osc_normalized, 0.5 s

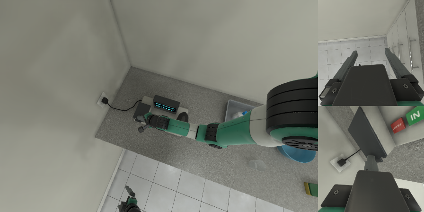R 409 -226 105, 67 -12 -73, -54 60 -59, 0. L 330 199 74, 48 0 -88, 0 -100 0, 80. Base. Camera 218 -53 888, 12 -34 -93, -95 -32 0

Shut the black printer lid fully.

[0.011, 0.364, 0.234, 0.050, -0.149, 0.062, -0.34, 0.000, 0.000, 0.000, 0.000, 0.000, 0.000, -1.00, 0.000, 0.000, 0.000]
